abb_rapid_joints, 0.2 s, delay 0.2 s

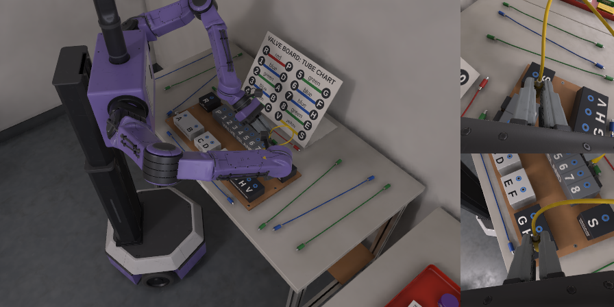R joints 141 59 21 96 127 86 -130, 461 -306 990, -18 57 -80, 95 31 0, 11. L joints 113 7 60 102 32 41 79, 525 -149 988, 59 -54 -60, -68 -73 0, 11. Torso joints 754. Base. Camera 296 -1138 2045, 6 65 -76, 99 -11 -2
T_ROB_R: MoveAbsJ [141.3,58.9,20.9,95.8,126.9,86.1,-129.5], vmax, fine, tool0;
T_ROB_R: g_MoveTo 11.5;
T_ROB_L: MoveAbsJ [113.0,7.0,60.0,102.2,32.3,40.5,79.3], vmax, fine, tool0;
T_ROB_L: g_MoveTo 11.5;
Set_torso [754.0];
Set_base [0.0,0.0,0.0];

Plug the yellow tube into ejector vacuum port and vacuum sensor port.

T_ROB_R: MoveAbsJ [132.5,67.7,23.8,88.9,137.7,89.9,-136.8], vmax, fine, tool0;
T_ROB_R: g_MoveTo 0.0;
T_ROB_L: MoveAbsJ [103.2,7.1,62.4,97.8,11.2,42.3,87.4], vmax, fine, tool0;
T_ROB_L: g_MoveTo 0.0;
Set_base [0.1,0.0,0.0];
